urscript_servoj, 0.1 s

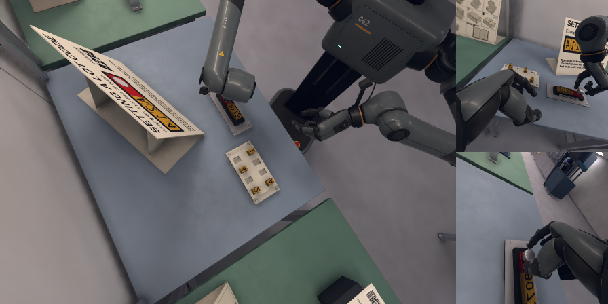R joints 103 66 -112 78 -69 109 -9, 509 -302 63, 1 0 -100, -84 -54 -1, 18, tips 15 23 123, 26 70 125, 6 44 66, -13 41 59. L joints 62 65 -50 122 -110 51 -88, 467 -44 121, -11 -72 -68, -99 1 15, 17, tips 16 -23 123, 26 -70 125, 6 -44 75, -13 -40 66. Torso joints 553. Base. Camera 879 -118 715, -29 -8 -95, -58 80 11
servoj([1.7944, 1.1455, -1.9499, 1.3669, -1.2058, 1.8964, -0.1631]) # right
rq_move(208) # right
set_thumb([0.015, 0.023, 0.123]) # right
set_index([0.026, 0.070, 0.125]) # right
set_middle([0.006, 0.044, 0.066]) # right
set_ring([-0.013, 0.041, 0.059]) # right
servoj([1.0746, 1.1337, -0.8774, 2.1310, -1.9116, 0.8920, -1.5285]) # left
rq_move(210) # left
set_thumb([0.016, -0.023, 0.123]) # left
set_index([0.026, -0.070, 0.125]) # left
set_middle([0.006, -0.044, 0.075]) # left
set_ring([-0.013, -0.040, 0.066]) # left
set_torso([0.553])
set_base([0.000, 0.000, 0.0000])

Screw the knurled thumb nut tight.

servoj([1.8828, 1.1941, -1.9755, 1.5662, -1.4371, 1.8169, -0.4867]) # right
rq_move(206) # right
set_thumb([0.017, 0.022, 0.123]) # right
set_index([0.026, 0.071, 0.125]) # right
set_middle([0.006, 0.044, 0.073]) # right
set_ring([-0.013, 0.040, 0.065]) # right
servoj([1.0756, 1.1342, -0.8763, 2.1324, -1.9113, 0.8935, -1.5270]) # left
set_index([0.025, -0.070, 0.125]) # left
set_middle([0.006, -0.044, 0.074]) # left
set_base([0.000, 0.000, -0.0004])
